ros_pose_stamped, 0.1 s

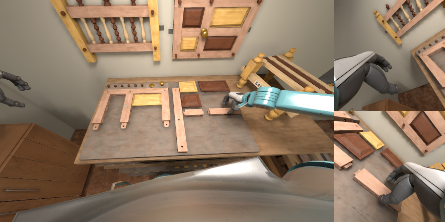R 412 -416 72, 1 0 -100, 99 -16 0, 49, tips 15 14 124, 21 77 125, 4 79 125. L 470 421 286, 21 2 -98, -97 -10 -21, 54, tips 15 -12 125, 21 -81 126, 4 -82 125. Base. Head -11 55. Camera 115 -14 567, 56 -11 -82, -20 -98 0
right_pose: {position: {x: 0.4120, y: -0.4163, z: 0.0721}, orientation: {x: 0.763, y: 0.647, z: 0.003, w: 0.001}}
right_gripper: {position: 0.0488}
right_thumb: {thumb_x: 0.0155, thumb_y: 0.0143, thumb_z: 0.1244}
right_index: {index_x: 0.0212, index_y: 0.0775, index_z: 0.1253}
right_middle: {middle_x: 0.0041, middle_y: 0.0787, middle_z: 0.1251}
left_pose: {position: {x: 0.4698, y: 0.4211, z: 0.2862}, orientation: {x: -0.738, y: 0.667, z: -0.069, w: 0.078}}
left_gripper: {position: 0.0543}
left_thumb: {thumb_x: 0.0151, thumb_y: -0.0122, thumb_z: 0.1246}
left_index: {index_x: 0.0214, index_y: -0.0812, index_z: 0.1256}
left_middle: {middle_x: 0.0042, middle_y: -0.0817, middle_z: 0.1254}
base: {forward: 0.0000, left: 0.0000, turn_left: 0.000}
head: {pan: -0.199, tilt: 0.961}

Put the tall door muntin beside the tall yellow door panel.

right_pose: {position: {x: 0.4120, y: -0.4163, z: 0.0631}, orientation: {x: 0.763, y: 0.647, z: 0.003, w: 0.001}}
right_gripper: {position: 0.0504}
right_thumb: {thumb_x: 0.0147, thumb_y: 0.0144, thumb_z: 0.1245}
right_index: {index_x: 0.0212, index_y: 0.0800, index_z: 0.1254}
right_middle: {middle_x: 0.0041, middle_y: 0.0803, middle_z: 0.1253}
left_pose: {position: {x: 0.4698, y: 0.4212, z: 0.2862}, orientation: {x: -0.738, y: 0.667, z: -0.069, w: 0.078}}
left_gripper: {position: 0.0544}
left_thumb: {thumb_x: 0.0151, thumb_y: -0.0114, thumb_z: 0.1247}
left_index: {index_x: 0.0214, index_y: -0.0819, index_z: 0.1256}
left_middle: {middle_x: 0.0042, middle_y: -0.0816, middle_z: 0.1254}
base: {forward: -0.0001, left: -0.0001, turn_left: 0.000}
head: {pan: -0.196, tilt: 0.961}
